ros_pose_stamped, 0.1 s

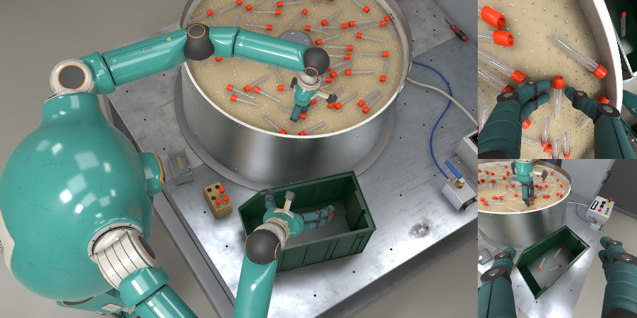R 459 -227 1105, 65 50 -57, 68 -71 15, 126, tips 0 -75 146, 12 74 147, -12 74 147. L 611 79 985, -3 5 -100, -73 -69 -1, 22, tips 0 20 145, 12 -19 147, -12 -19 146. Base. Camera 13 -798 2522, 22 45 -87, 93 -37 4
right_pose: {position: {x: 0.4589, y: -0.2269, z: 1.1054}, orientation: {x: -0.809, y: -0.362, z: -0.450, w: 0.108}}
right_gripper: {position: 0.1261}
right_thumb: {thumb_x: 0.0000, thumb_y: -0.0749, thumb_z: 0.1456}
right_index: {index_x: 0.0115, index_y: 0.0736, index_z: 0.1467}
right_middle: {middle_x: -0.0115, middle_y: 0.0736, middle_z: 0.1467}
left_pose: {position: {x: 0.6112, y: 0.0795, z: 0.9847}, orientation: {x: -0.918, y: 0.396, z: 0.025, w: 0.015}}
left_gripper: {position: 0.0220}
left_thumb: {thumb_x: 0.0000, thumb_y: 0.0201, thumb_z: 0.1453}
left_index: {index_x: 0.0115, index_y: -0.0190, index_z: 0.1467}
left_middle: {middle_x: -0.0115, middle_y: -0.0190, middle_z: 0.1462}
base: {forward: 0.0000, left: 0.0000, turn_left: 0.000}

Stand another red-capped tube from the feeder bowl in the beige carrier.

right_pose: {position: {x: 0.4588, y: -0.2268, z: 1.1053}, orientation: {x: -0.809, y: -0.363, z: -0.450, w: 0.108}}
left_pose: {position: {x: 0.6113, y: 0.0794, z: 0.9845}, orientation: {x: -0.918, y: 0.396, z: 0.025, w: 0.015}}
left_gripper: {position: 0.0136}
left_thumb: {thumb_x: 0.0000, thumb_y: 0.0151, thumb_z: 0.1453}
left_index: {index_x: 0.0115, index_y: -0.0139, index_z: 0.1467}
left_middle: {middle_x: -0.0115, middle_y: -0.0150, middle_z: 0.1462}
